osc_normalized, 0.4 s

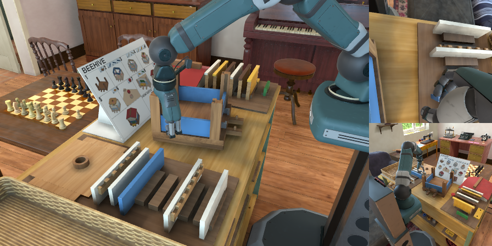R 560 296 148, 45 -41 -80, -58 55 -60, 10, tips 18 49 121, 23 73 95, 5 75 100. Base. Camera 192 964 611, 35 -77 -53, -91 -42 0

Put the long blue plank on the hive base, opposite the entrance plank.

[0.039, 0.364, -0.087, -0.008, 0.006, 0.452, 0.79, 0.000, 0.000, 0.000, 0.000, 0.000, 0.000, 0.000, 0.000, 0.000, 0.000, 0.000, 0.000]
